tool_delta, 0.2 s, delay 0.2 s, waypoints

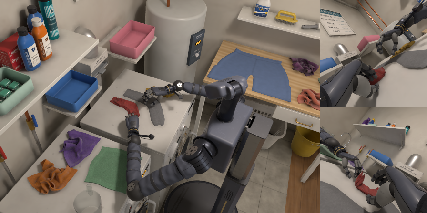R 2 1304 1321, -62 73 -30, -68 -69 -26, 41, tips 15 19 125, 21 75 126, 4 75 125, -13 75 122, -28 77 109. L -79 1351 1206, -8 71 70, 8 71 -70, 14, tips 15 -32 124, 21 -61 125, 4 -62 126, -13 -62 122, -28 -64 109. Base. Camera 2224, 4 71 70, 100 -6 0

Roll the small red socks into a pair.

R504491500495496498499t500500500i500499500m500500500r500499500l500500500 L500500500499500500501t500502500m500500500l500500500 B500500500
